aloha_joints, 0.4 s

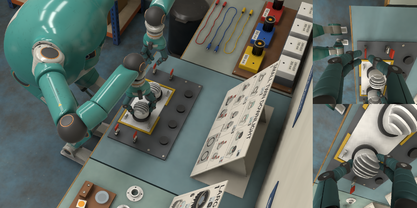R joints 114 73 -58 127 -84 100 -140, 446 -173 49, 10 -4 -99, 76 64 5, 49, tips 0 -32 145, 12 33 147, -12 34 147. L joints 151 57 -93 120 -65 78 89, 399 46 78, 0 0 -100, 100 -2 0, 14, tips 0 16 146, 12 -15 147, -12 -15 146. Torso joints 266. Base. Camera 878 -997 1347, -24 54 -81, 90 43 2
[2.638, 0.997, -1.630, 2.103, -1.128, 1.356, 1.550, 0.11, 0.000, 0.016, 0.146, 0.012, -0.015, 0.147, -0.012, -0.015, 0.146, 1.981, 1.277, -1.010, 2.213, -1.466, 1.742, -2.436, 0.39, 0.000, -0.032, 0.145, 0.012, 0.033, 0.147, -0.012, 0.034, 0.147, 0.266, 0.000, 0.000, 0.000]

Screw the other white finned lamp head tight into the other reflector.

[2.638, 0.998, -1.630, 2.103, -1.128, 1.356, 1.550, 0.11, 0.000, 0.016, 0.146, 0.012, -0.014, 0.146, -0.012, -0.014, 0.146, 1.987, 1.276, -1.010, 2.225, -1.470, 1.747, -2.369, 0.27, 0.000, -0.009, 0.137, 0.012, 0.013, 0.142, -0.012, 0.013, 0.142, 0.266, 0.000, 0.000, 0.000]
